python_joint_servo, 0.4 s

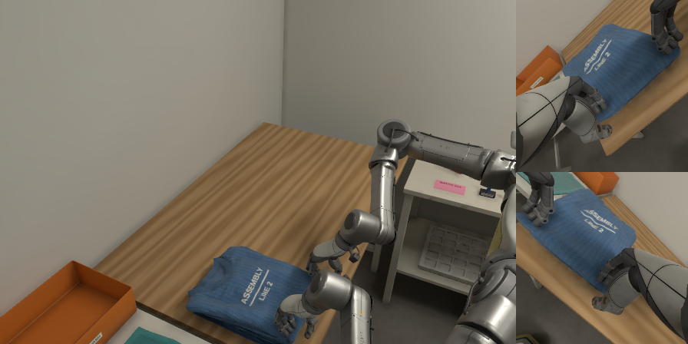R joints 91 25 -98 118 51 -73 109, 516 103 88, -15 -4 -99, 96 23 -15, 32, tips 15 27 134, 25 75 135, 6 75 135, -11 75 132. L joints 25 72 -40 139 42 -79 66, 497 305 88, -15 1 -99, -99 4 15, 32, tips 15 -27 134, 25 -74 135, 7 -75 135, -11 -75 131. Torso joints 678. Base. Camera 169 1003 1073, 46 -71 -54, -84 -55 -1
right.servo_j([1.593, 0.444, -1.719, 2.058, 0.898, -1.269, 1.897])
right.gripper.move(0.032)
right.move_thumb(0.015, 0.027, 0.134)
right.move_index(0.025, 0.075, 0.135)
right.move_middle(0.006, 0.075, 0.135)
right.move_ring(-0.011, 0.075, 0.132)
left.servo_j([0.436, 1.254, -0.700, 2.434, 0.741, -1.385, 1.144])
left.gripper.move(0.032)
left.move_thumb(0.015, -0.027, 0.134)
left.move_index(0.025, -0.074, 0.135)
left.move_middle(0.007, -0.075, 0.135)
left.move_ring(-0.011, -0.075, 0.131)
torso.move(0.678)
base.move(0.000, 0.000, 0.000)

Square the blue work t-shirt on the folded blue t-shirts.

right.servo_j([1.594, 0.443, -1.714, 2.078, 0.910, -1.282, 1.906])
right.move_thumb(0.015, 0.026, 0.134)
right.move_index(0.025, 0.074, 0.135)
right.move_middle(0.006, 0.074, 0.135)
right.move_ring(-0.011, 0.074, 0.132)
left.servo_j([0.431, 1.265, -0.697, 2.456, 0.762, -1.399, 1.155])
left.move_middle(0.006, -0.074, 0.136)
